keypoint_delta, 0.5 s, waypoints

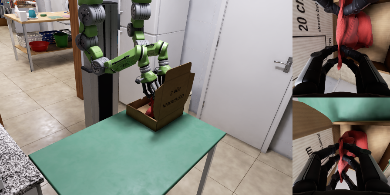R 89 577 1074, 38 90 -19, -66 41 62, 2, tips 18 -9 146, 18 9 146, -18 9 147, -18 -9 148. L 170 577 1162, 21 90 -37, -67 41 62, 2, tips 19 4 147, 18 -14 148, -18 -10 147, -18 7 146. Base. Camera 747, 4 48 88, 100 -7 0

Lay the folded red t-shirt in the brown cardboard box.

R539527463504496495510494488t500515493i500479489m500473486r500528485 L540527464510494489504496495t500482490i500529485m500525487r500478488
